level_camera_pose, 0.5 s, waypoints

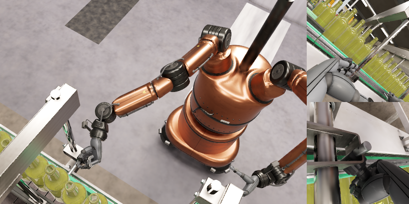R -151 1117 339, -69 -14 -71, 50 61 -62, 0, tips 14 33 99, 15 42 99, 5 37 56, -9 35 47. L 390 1088 295, -94 -15 30, 30 0 95, 81, tips 13 10 103, 18 -89 104, 3 -89 105, -11 -90 102. Camera 2102, 9 87 48, 99 -10 0
R462779335431486429550561438000t500500500i500500500m500500500r500500500 L597772324406485530530500595081t500500500i500500500m500500500r500500500

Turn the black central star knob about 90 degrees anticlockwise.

R460782334436491424555564446000t503519492i504481489m500500498 L597772324406485530530499595081
